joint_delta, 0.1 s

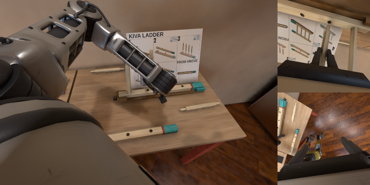R joints -11 138 38 88 -41 106 -153, 358 -298 526, 0 0 -100, 0 -100 0, 110. L joints 89 42 -118 120 -146 104 134, 455 280 160, 55 61 -58, -75 67 0, 20. Torso joints 464. Base. Head 40 50. Camera 99 49 533, 49 41 -77, 64 -77 0

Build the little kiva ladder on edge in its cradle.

L494499495496490499505480 B500500500 E499500
